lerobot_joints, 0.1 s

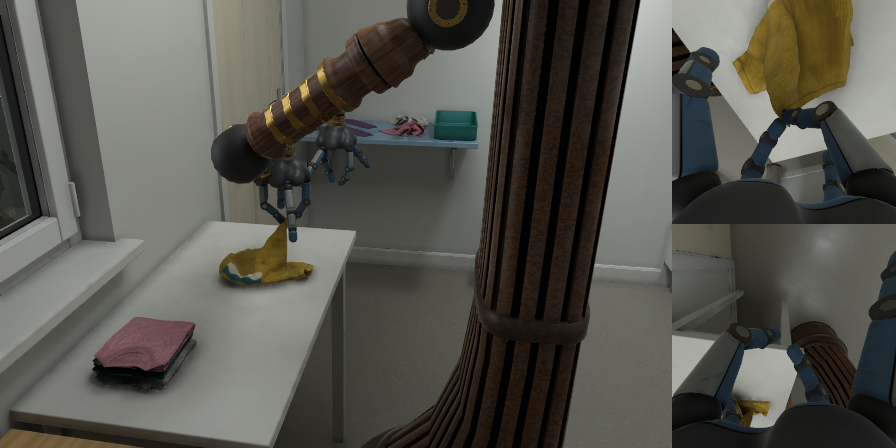R joints 98 83 -121 110 71 -64 -126, 412 -610 929, -1 0 -100, -81 58 1, 20, tips 0 -20 179, 146 0 158, 0 20 179, -146 0 158. L joints -3 55 -87 88 54 -90 -67, 482 -241 930, 0 -1 -100, 92 39 -1, 0, tips 0 11 174, 116 0 177, 1 -8 172, -116 0 177. Torso joints 510. Base. Camera 85 1178 1521, 17 -91 -38, -98 -18 -1
{"right_j1.pos": 98.2, "right_j2.pos": 82.9, "right_j3.pos": -121.4, "right_j4.pos": 109.8, "right_j5.pos": 71.1, "right_j6.pos": -63.7, "right_j7.pos": -126.3, "right_grip.pos": 10, "right_thumb_x.pos": 0.0, "right_thumb_y.pos": -19.8, "right_thumb_z.pos": 178.7, "right_index_x.pos": 145.9, "right_index_y.pos": 0.0, "right_index_z.pos": 157.7, "right_middle_x.pos": 0.2, "right_middle_y.pos": 19.8, "right_middle_z.pos": 178.9, "right_ring_x.pos": -146.0, "right_ring_y.pos": 0.1, "right_ring_z.pos": 157.5, "left_j1.pos": -3.1, "left_j2.pos": 54.6, "left_j3.pos": -87.0, "left_j4.pos": 88.1, "left_j5.pos": 54.3, "left_j6.pos": -90.4, "left_j7.pos": -67.4, "left_grip.pos": 0, "left_thumb_x.pos": 0.0, "left_thumb_y.pos": 10.9, "left_thumb_z.pos": 174.1, "left_index_x.pos": 116.2, "left_index_y.pos": 0.3, "left_index_z.pos": 176.5, "left_middle_x.pos": 0.8, "left_middle_y.pos": -7.8, "left_middle_z.pos": 172.1, "left_ring_x.pos": -115.8, "left_ring_y.pos": 0.0, "left_ring_z.pos": 176.9, "t1.pos": 509.7, "forward.pos": 0.0, "left.pos": 0.0, "turn_left.pos": 0.0}

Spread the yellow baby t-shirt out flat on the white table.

{"right_j1.pos": 98.2, "right_j2.pos": 82.9, "right_j3.pos": -121.4, "right_j4.pos": 109.8, "right_j5.pos": 71.1, "right_j6.pos": -63.7, "right_j7.pos": -126.3, "right_grip.pos": 10, "right_thumb_x.pos": 0.0, "right_thumb_y.pos": -20.4, "right_thumb_z.pos": 178.6, "right_index_x.pos": 145.9, "right_index_y.pos": 0.0, "right_index_z.pos": 157.7, "right_middle_x.pos": 0.3, "right_middle_y.pos": 19.7, "right_middle_z.pos": 178.9, "right_ring_x.pos": -146.3, "right_ring_y.pos": 0.1, "right_ring_z.pos": 157.8, "left_j1.pos": -2.4, "left_j2.pos": 53.1, "left_j3.pos": -86.0, "left_j4.pos": 89.9, "left_j5.pos": 52.9, "left_j6.pos": -92.8, "left_j7.pos": -58.7, "left_grip.pos": 0, "left_thumb_x.pos": 0.0, "left_thumb_y.pos": -5.1, "left_thumb_z.pos": 163.1, "left_index_x.pos": 115.9, "left_index_y.pos": 0.3, "left_index_z.pos": 176.7, "left_middle_x.pos": 0.0, "left_middle_y.pos": 13.9, "left_middle_z.pos": 155.9, "left_ring_x.pos": -115.6, "left_ring_y.pos": 0.0, "left_ring_z.pos": 176.6, "t1.pos": 509.7, "forward.pos": 0.1, "left.pos": 0.0, "turn_left.pos": 0.0}
